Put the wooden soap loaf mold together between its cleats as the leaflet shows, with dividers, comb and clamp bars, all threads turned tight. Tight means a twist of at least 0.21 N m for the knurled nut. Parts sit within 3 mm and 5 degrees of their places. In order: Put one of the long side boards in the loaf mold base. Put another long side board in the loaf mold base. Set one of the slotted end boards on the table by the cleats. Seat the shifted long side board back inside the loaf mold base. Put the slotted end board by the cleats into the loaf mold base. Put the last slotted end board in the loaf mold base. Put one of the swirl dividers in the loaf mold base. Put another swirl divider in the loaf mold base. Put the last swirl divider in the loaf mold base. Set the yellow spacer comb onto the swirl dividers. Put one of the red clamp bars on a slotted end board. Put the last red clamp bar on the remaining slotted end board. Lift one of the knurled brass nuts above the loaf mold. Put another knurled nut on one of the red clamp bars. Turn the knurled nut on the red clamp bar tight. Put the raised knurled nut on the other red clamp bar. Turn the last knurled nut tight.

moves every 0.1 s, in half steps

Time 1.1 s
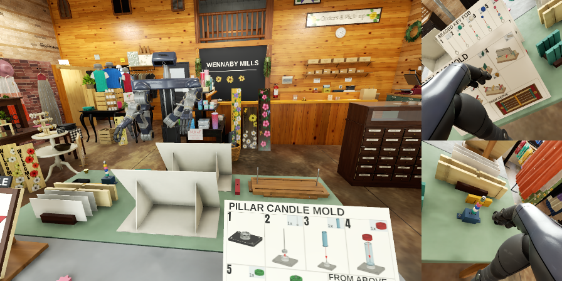C518 R352592564504599486450490414096t515488623i521606624m504606625r487607622l472604602e363608638 L450580559492599493507508599096t515512623i521394624m504394625r487393622l472396602e416577631

R500498503 L501498504
hold
Ri501500500r500489501l500498501 L501500501
Ri502500500m501500500r500458494l502476507 L501500501
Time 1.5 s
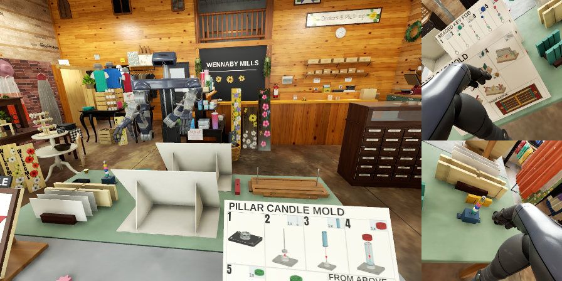C518 R352592564504599486450490414096t515488623i522605624m504606625r487600622l472603603e363608638 L450580559492599493507508599096t515512623i521394624m504394625r487393622l472396602e416577631

Rm502500500r502436467l506446496
Rm502500500r503447447l507438468
Ri501500500r502476454l504461454
Rr501496475l502487462
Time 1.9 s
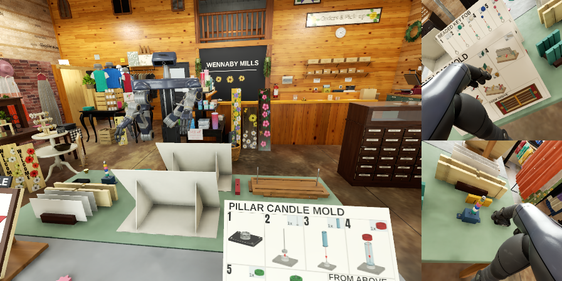C518 R352592564504599486450490414096t515488623i523605624m506606625r490540571l478538570e363608638 L450580559492599493507508600096t515512623i521394624m504394625r487393622l472396602e416577631

Rl500501484
R503500503r500500497l501500495
hold
Rl500500498 Li501500500r500511501l500502501
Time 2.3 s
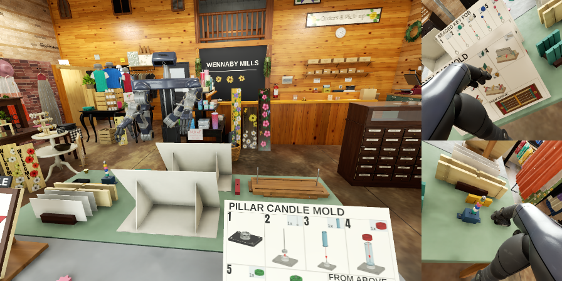C518 R352592564504599486450490414096t515488623i524605624m506606625r490540567l479539561e363608638 L450580559492599493507508600096t515512623i521394624m504394625r487393622l472396602e416577631

Rr500500499l500500499 Li502500500m501500500r500542494l502524507
Rl500500499 Lm502500500r502564467l506554496
Li502500500r503553448l507562468
Lr502525453l504539454
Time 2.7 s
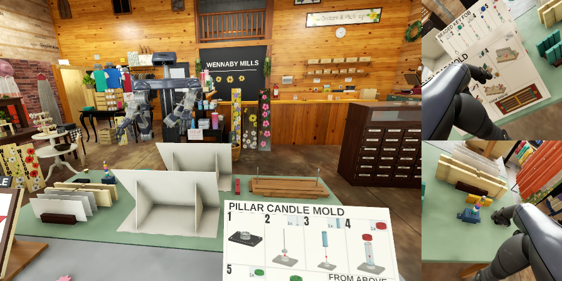C518 R352592564504599486450490414096t515488623i524605624m506606625r490540566l478539560e363608638 L450580559492599493507508600096t515512623i523395624m506394625r490460582l478458588e416577631

Lr501504475l502513462
Ll500499484
Rt500501500i500499500m500499500 Lr500500497l501500495
Rt500509501i500488501m500491500
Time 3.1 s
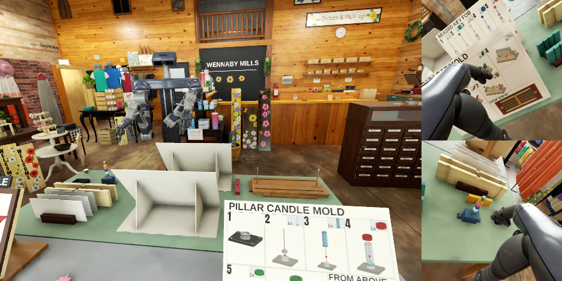C518 R352592564504599486450490414096t515488623i524604625m506606625r490540566l478539560e363608638 L450580559492599493507508599096t515512623i524395624m506394625r490460567l479461561e416577631

R500496503t500512501i500485501m500488500 Ll500500498
Rt500515501i500487500m500488500 Ll500500499
Rt500512500i500489500m500488500
Rt500511500i500488500m500488500
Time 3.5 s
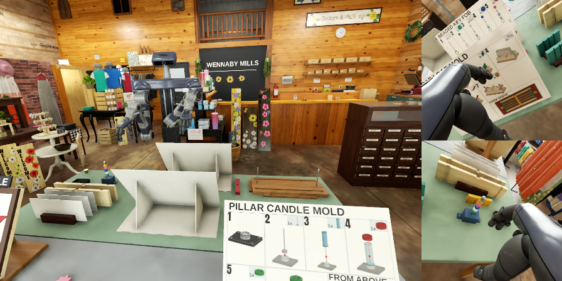C518 R352592564504599487450490414068t515505624i524587625m506590625r490540566l478539560e363608638 L450580559492599493507508600096t515512623i524395624m506394625r490460566l478461560e416577631

Rt500514500i500487500m500488500
Rt500513500i500488500m500488500
Rt500511500i500488500m500488500
R503498503t500509500i500493500m500488500
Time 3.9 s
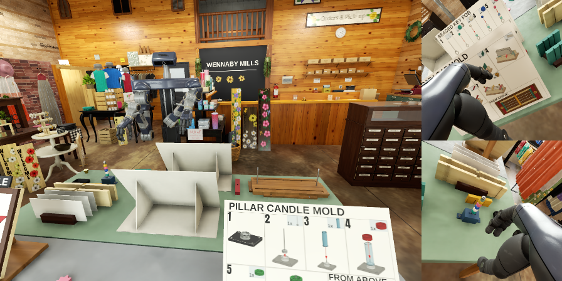C518 R352592564504599486450490414039t515519624i524571625m506575625r490540566l478539560e363608638 L450580559492599493507508599096t515512623i524395624m506394625r490460566l478461560e416577631

Rt500509500i500495500m500493500
R501496504t500503500i500497500m500495500
R501498504t500503500m500497500
Rt500504499i500497499m500496499
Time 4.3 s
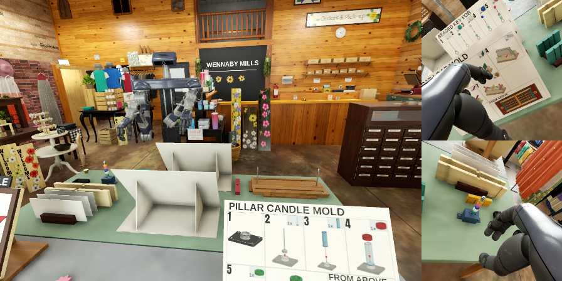C518 R352592565504599486450490414028t515525624i524567625m506568625r490540566l478539560e363608638 L450580559492599493507508600096t515512623i524395624m506394625r490460566l478461560e416577631

Rt501515496i499492498m500492497r500501498l501500498
Rt500505499i500497499m500497499r500501500l501500500
Rt500498501i500502501m500501501 L501496501
Rt499492502r500500501l500500501 L500490497497500500500
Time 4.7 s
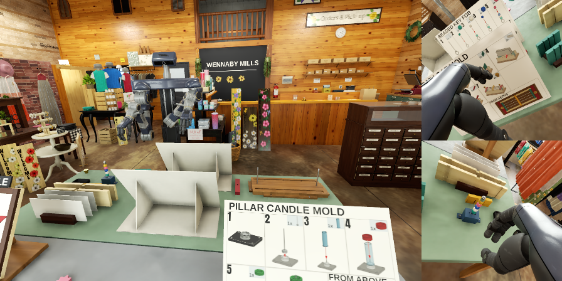C518 R352592565504599486450490414019t515530624i523565625m506565625r490541566l479539560e363608638 L450580559492599493507508599096t515512623i524395624m506394625r490460566l478461560e416577631

Rm500503501 L498484491493502498500e507504496
L495478488490502498500e513508493
L494470484489502500500e515506489
L489464480487502498500e516506488
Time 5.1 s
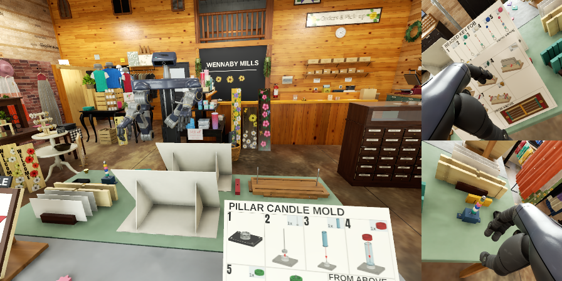C518 R352592565504599486450490414025t515527624i523567625m506567625r490541566l479539560e363608638 L449574555493599486508515599096t515512623i524395624m506394625r490460566l478461560e418578629

L485458475485504498500e520508487
L480454475483506496500e523508484
L475450476483506496500e526510484
L471450478480508496500e529510484
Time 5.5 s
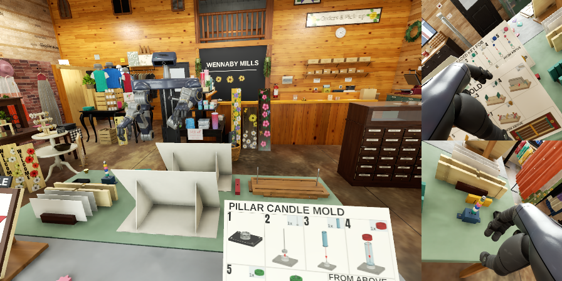C518 R352592565504599486450490414025t515527624i523567625m506567625r490541566l479539560e363608638 L444564549495596474513527596096t515512623i524395624m506394625r490460566l478461560e423580626

L467450479480510496500e533512483
L458452481482512498500e538512482
L453454484482514498500e540512482
L451456488483514496500e545512481
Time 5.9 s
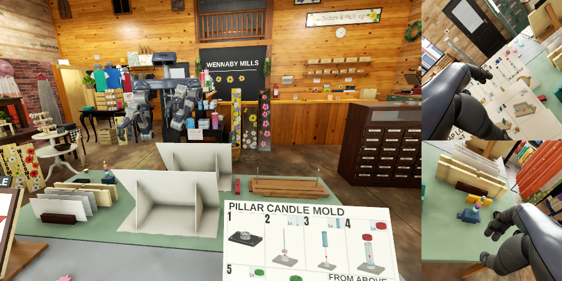C518 R352592565504599486450490414025t515527624i523567625m506567625r490541566l479539560e363608638 L434554544495592461523539589096t515512623i524395624m506394625r490460566l478461560e430582622

L452458492482514498500e549510479
L453460497482514501500e555510480
L457462501483514505500e562508478
L460466507486516508500e570506479
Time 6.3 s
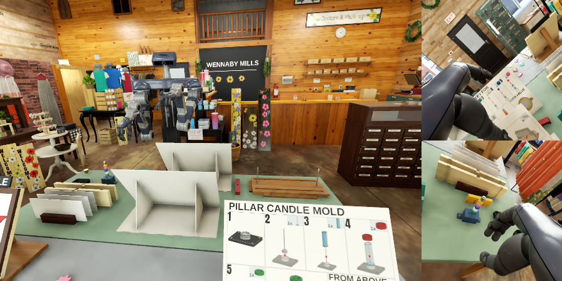C518 R352592565504599486450490414025t515527624i523567625m506567625r490541566l479539560e363608638 L425546542491587452530549582096t515512623i524395624m506394625r490460566l478461560e442584617

L466470513487518509500e577504480
L469476520488518511500e583502484
L471488527494520514500e587502488
L470504533501520513500e587500494
